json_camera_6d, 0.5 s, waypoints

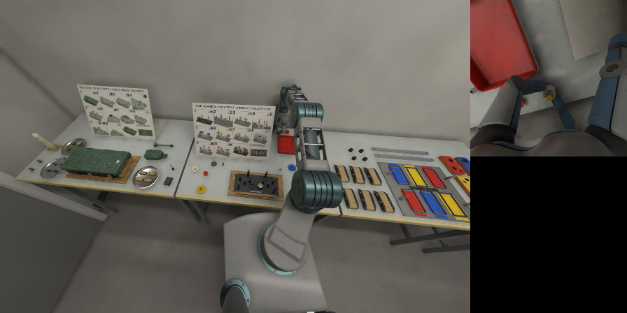R 272 -172 1018, 0 58 82, -34 -77 54, 24, tips 0 -21 157, 124 0 138, 0 22 157, -124 0 138. Base. Camera 756, 0 -58 -82
{"arm": {"position": [0.272, -0.172, 1.018], "rotation": [-0.940, 0.278, -0.195, -0.340, -0.767, 0.545], "gripper": 0.024, "thumb": [0.000, -0.021, 0.157], "index": [0.124, 0.000, 0.138], "middle": [0.000, 0.022, 0.157], "ring": [-0.124, 0.000, 0.138]}, "base": [0.000, 0.000, 0.000]}

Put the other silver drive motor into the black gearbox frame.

{"arm": {"position": [0.271, -0.175, 1.014], "rotation": [-0.940, 0.279, -0.195, -0.340, -0.767, 0.544], "gripper": 0.004, "thumb": [0.000, -0.013, 0.154], "index": [0.117, 0.000, 0.144], "middle": [0.000, 0.008, 0.152], "ring": [-0.117, 0.000, 0.144]}, "base": [0.000, 0.000, 0.000]}
